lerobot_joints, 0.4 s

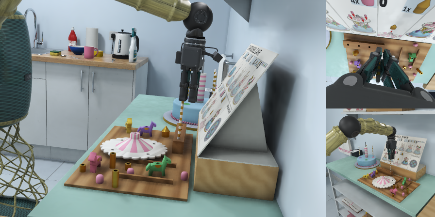R joints 133 31 26 69 -42 -76 24, 888 -415 1032, -2 -1 -100, -23 -97 2, 7. Torso joints 533. Base. Camera 852 -1409 1244, -4 97 -25, 100 6 8
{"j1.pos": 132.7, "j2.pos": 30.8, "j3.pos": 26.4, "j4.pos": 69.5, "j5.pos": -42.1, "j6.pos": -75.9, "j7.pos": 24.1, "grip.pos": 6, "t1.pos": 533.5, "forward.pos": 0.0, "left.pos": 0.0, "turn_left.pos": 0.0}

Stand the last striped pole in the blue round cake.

{"j1.pos": 133.8, "j2.pos": 30.5, "j3.pos": 27.5, "j4.pos": 67.6, "j5.pos": -42.1, "j6.pos": -79.1, "j7.pos": 23.6, "grip.pos": 0, "t1.pos": 533.1, "forward.pos": 0.1, "left.pos": 0.0, "turn_left.pos": 0.0}
